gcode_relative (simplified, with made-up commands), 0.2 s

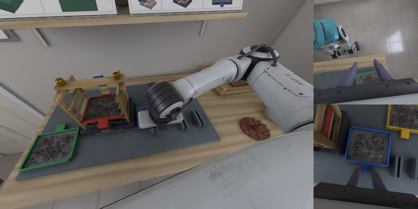R 343 -101 40, 25 -4 -97, -16 -99 0, 35. L 279 339 170, -24 3 -97, 14 99 0, 62. Base. Camera 143 -26 452, 61 -22 -76, -33 -94 0

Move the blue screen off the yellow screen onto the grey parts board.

T1 G91 G1 X0.6 Y0.9 Z-6.7 A0.0 B0.0 C0.0 S0.0
